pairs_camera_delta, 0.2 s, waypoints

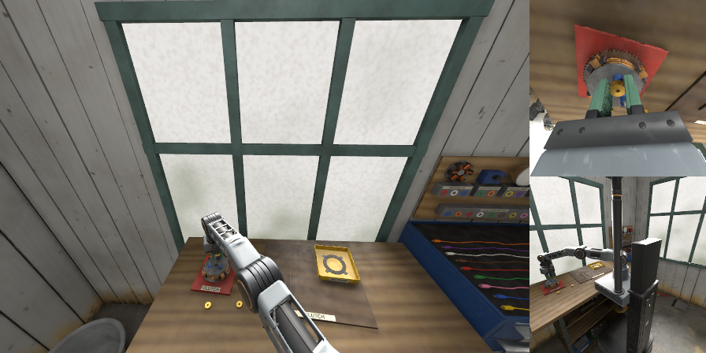R -213 350 798, -2 87 49, 95 -13 27, 22. Base. Camera 771, 0 -89 -46

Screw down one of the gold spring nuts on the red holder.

position x=+0 y=+0 z=+0 rotation rx=-0.6 ry=+21.0 rz=+11.6 grip=-22 | base forward=+0 left=+0 turn_left=+0.0
